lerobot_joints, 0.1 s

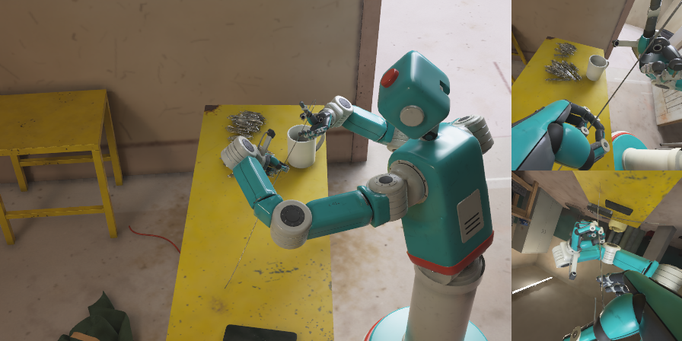R joints 72 7 -44 92 132 -47 153, 377 127 816, 17 66 73, -66 63 -42, 63, tips 10 -8 81, 14 70 82, 2 70 83, -9 70 80, -19 69 68. L joints 99 73 -63 90 132 -93 31, 346 200 726, -63 -61 -47, -76 40 51, 0, tips 10 -27 71, 13 -32 72, 4 -30 42, -7 -28 37, -14 -28 34. Torso joints 23. Camera -598 1127 1857, 57 -50 -65, -67 -74 -2
{"right_j1.pos": 72.3, "right_j2.pos": 6.8, "right_j3.pos": -43.9, "right_j4.pos": 91.9, "right_j5.pos": 132.3, "right_j6.pos": -46.7, "right_j7.pos": 152.8, "right_grip.pos": 100, "right_thumb_x.pos": 9.9, "right_thumb_y.pos": -8.1, "right_thumb_z.pos": 81.2, "right_index_x.pos": 13.7, "right_index_y.pos": 69.7, "right_index_z.pos": 82.0, "right_middle_x.pos": 2.4, "right_middle_y.pos": 69.6, "right_middle_z.pos": 82.8, "right_ring_x.pos": -8.6, "right_ring_y.pos": 70.0, "right_ring_z.pos": 80.0, "right_little_x.pos": -18.7, "right_little_y.pos": 68.8, "right_little_z.pos": 67.5, "left_j1.pos": 98.6, "left_j2.pos": 72.9, "left_j3.pos": -62.5, "left_j4.pos": 90.3, "left_j5.pos": 132.2, "left_j6.pos": -93.2, "left_j7.pos": 30.7, "left_grip.pos": 0, "left_thumb_x.pos": 9.9, "left_thumb_y.pos": -26.9, "left_thumb_z.pos": 71.4, "left_index_x.pos": 13.0, "left_index_y.pos": -31.8, "left_index_z.pos": 72.2, "left_middle_x.pos": 4.3, "left_middle_y.pos": -29.7, "left_middle_z.pos": 41.5, "left_ring_x.pos": -7.1, "left_ring_y.pos": -28.1, "left_ring_z.pos": 36.8, "left_little_x.pos": -14.3, "left_little_y.pos": -27.7, "left_little_z.pos": 33.5, "t1.pos": 22.8}

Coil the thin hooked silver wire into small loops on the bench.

{"right_j1.pos": 75.3, "right_j2.pos": 12.5, "right_j3.pos": -49.7, "right_j4.pos": 98.8, "right_j5.pos": 126.5, "right_j6.pos": -35.2, "right_j7.pos": 150.2, "right_grip.pos": 100, "right_thumb_x.pos": 10.3, "right_thumb_y.pos": -7.4, "right_thumb_z.pos": 82.0, "right_index_x.pos": 13.9, "right_index_y.pos": 69.2, "right_index_z.pos": 81.7, "right_middle_x.pos": 2.3, "right_middle_y.pos": 69.8, "right_middle_z.pos": 82.8, "right_ring_x.pos": -8.6, "right_ring_y.pos": 70.2, "right_ring_z.pos": 80.0, "right_little_x.pos": -18.7, "right_little_y.pos": 69.0, "right_little_z.pos": 67.6, "left_j1.pos": 101.1, "left_j2.pos": 73.3, "left_j3.pos": -66.0, "left_j4.pos": 90.3, "left_j5.pos": 133.0, "left_j6.pos": -92.5, "left_j7.pos": 30.0, "left_grip.pos": 0, "left_thumb_x.pos": 13.1, "left_thumb_y.pos": -36.5, "left_thumb_z.pos": 65.9, "left_index_x.pos": 14.7, "left_index_y.pos": -22.4, "left_index_z.pos": 65.4, "left_middle_x.pos": 4.3, "left_middle_y.pos": -29.7, "left_middle_z.pos": 41.7, "left_ring_x.pos": -7.2, "left_ring_y.pos": -28.3, "left_ring_z.pos": 36.7, "left_little_x.pos": -14.0, "left_little_y.pos": -27.7, "left_little_z.pos": 33.5, "t1.pos": 23.1}
